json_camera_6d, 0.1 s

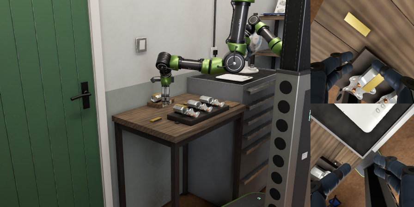R 563 -292 1940, 2 96 28, 100 -3 3, 39, tips 0 -29 145, 12 28 146, -12 28 146. L 63 -18 1645, 3 96 27, 18 -28 94, 32, tips 0 25 146, 12 -24 147, -12 -24 147. Base. Camera 558, -2 -96 -28
{"right": {"position": [0.563, -0.292, 1.940], "rotation": [-0.042, -0.274, 0.961, 0.999, -0.032, 0.034], "gripper": 0.039, "thumb": [0.000, -0.029, 0.145], "index": [0.012, 0.028, 0.146], "middle": [-0.012, 0.028, 0.146]}, "left": {"position": [0.063, -0.018, 1.645], "rotation": [-0.984, -0.020, 0.178, 0.176, -0.276, 0.945], "gripper": 0.032, "thumb": [0.000, 0.025, 0.146], "index": [0.012, -0.024, 0.147], "middle": [-0.012, -0.024, 0.147]}, "base": [0.000, 0.000, 0.000]}

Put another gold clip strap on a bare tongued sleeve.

{"right": {"position": [0.564, -0.292, 1.940], "rotation": [-0.042, -0.274, 0.961, 0.999, -0.032, 0.035], "gripper": 0.039, "thumb": [0.000, -0.029, 0.145], "index": [0.012, 0.027, 0.147], "middle": [-0.012, 0.027, 0.146]}, "left": {"position": [0.024, -0.009, 1.643], "rotation": [-0.982, 0.071, -0.176, -0.189, -0.270, 0.944], "gripper": 0.032, "thumb": [0.000, 0.025, 0.146], "index": [0.012, -0.023, 0.147], "middle": [-0.012, -0.024, 0.147]}, "base": [0.000, 0.000, 0.000]}
